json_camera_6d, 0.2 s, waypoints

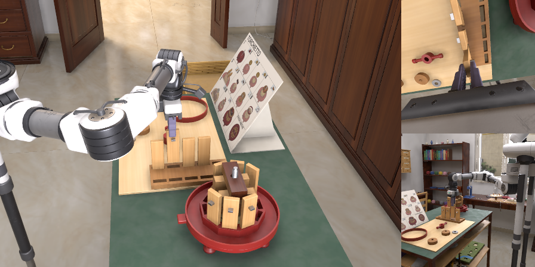R -85 -7 1255, -1 83 56, 18 55 -81, 11. Base. Camera 858, 2 -83 -56
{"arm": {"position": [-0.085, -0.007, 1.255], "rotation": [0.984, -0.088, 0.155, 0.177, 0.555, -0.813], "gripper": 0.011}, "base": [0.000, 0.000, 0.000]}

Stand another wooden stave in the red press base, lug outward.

{"arm": {"position": [-0.084, -0.053, 1.224], "rotation": [0.984, -0.087, 0.155, 0.177, 0.555, -0.813], "gripper": 0.000}, "base": [0.000, 0.000, 0.000]}
